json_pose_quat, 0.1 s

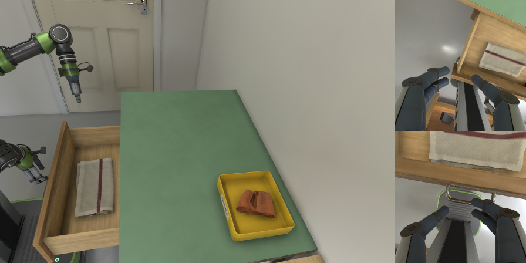R 203 11 783, 25 7 -97, 26 -97 0, 41, tips 0 -30 145, 12 28 146, -12 28 146. L 342 261 972, 0 0 -100, 26 -97 0, 40, tips 0 29 146, 12 -28 146, -12 -28 147. Base. Camera 590 -665 1664, 22 68 -70, 97 -20 12
{"right": {"position": [0.203, 0.011, 0.783], "rotation": [0.017, -0.983, -0.130, -0.127], "gripper": 0.041, "thumb": [0.000, -0.030, 0.145], "index": [0.012, 0.028, 0.146], "middle": [-0.012, 0.028, 0.146]}, "left": {"position": [0.342, 0.261, 0.972], "rotation": [0.000, 0.992, 0.130, 0.002], "gripper": 0.040, "thumb": [0.000, 0.029, 0.146], "index": [0.012, -0.028, 0.146], "middle": [-0.012, -0.028, 0.147]}, "base": [0.000, 0.000, 0.000]}

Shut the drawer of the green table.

{"right": {"position": [0.214, 0.011, 0.783], "rotation": [0.015, -0.983, -0.126, -0.136], "middle": [-0.012, 0.029, 0.146]}, "left": {"position": [0.342, 0.262, 0.972], "thumb": [0.000, 0.030, 0.146], "index": [0.012, -0.029, 0.146], "middle": [-0.012, -0.029, 0.146]}}
